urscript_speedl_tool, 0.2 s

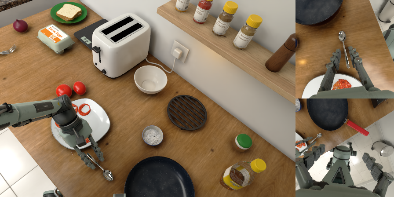R 6 518 -7, 0 100 0, 4 0 -100, 116. L -90 756 232, 43 81 -40, -68 0 -74, 28. Camera 786, 11 82 56, 99 -13 0

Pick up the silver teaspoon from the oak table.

speedl(in_tool([0.000, 0.000, 0.000, 0.00, 0.00, 0.00]), a=5) # right
rq_move(0) # right
speedl(in_tool([-0.024, 0.000, 0.027, 0.00, 0.00, 0.00]), a=5) # left
rq_move(194) # left
